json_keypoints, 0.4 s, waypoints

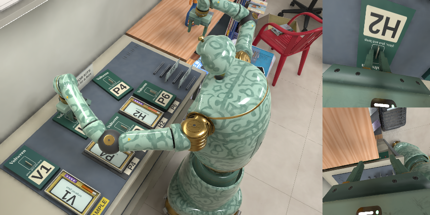R 421 -397 973, 0 0 -100, -100 -2 0, 75. L 655 351 856, -1 1 -100, -2 100 1, 16. Base. Camera 37 846 1898, 24 -58 -78, -86 -50 11
{"right": {"points": [420.9, -396.5, 1092.9, 468.8, -395.8, 973.1, 374.1, -397.7, 972.7]}, "left": {"points": [655.7, 350.2, 976.2, 654.7, 369.2, 856.3, 655.3, 333.0, 856.0]}, "base": [0.0, 0.0, 0.000]}

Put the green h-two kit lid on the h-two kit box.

{"right": {"points": [420.7, -396.5, 1093.1, 468.5, -395.8, 973.3, 373.8, -397.7, 972.9]}, "left": {"points": [654.0, 351.0, 975.6, 654.1, 361.7, 855.7, 654.5, 341.5, 855.6]}, "base": [0.0, -0.1, 0.000]}
